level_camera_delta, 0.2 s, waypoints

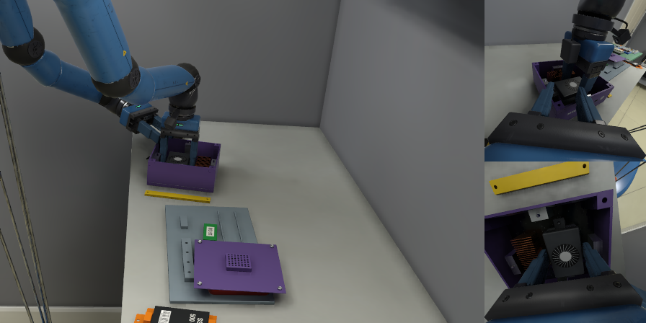R -94 690 1559, 0 100 0, -100 0 5, 66. L -141 650 1625, 79 26 -56, -58 1 -81, 44. Base. Camera 735, 4 40 92, 99 -11 0

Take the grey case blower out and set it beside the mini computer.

R500500501499500500462 L500506499501500502501 B500500500
